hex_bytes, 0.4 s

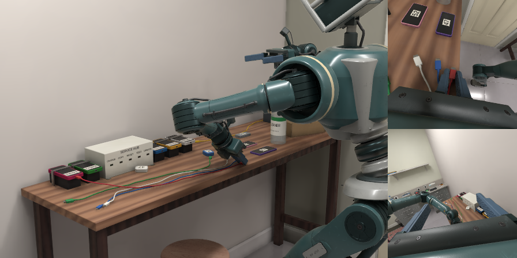R 219 228 1850, -91 7 -42, -42 5 91, 110. L 169 584 1812, 53 70 47, 67 -1 -74, 17. Base. Camera 599, 0 25 97, 100 0 0

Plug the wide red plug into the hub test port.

800800800800800800000800800800800800800FFF800800800
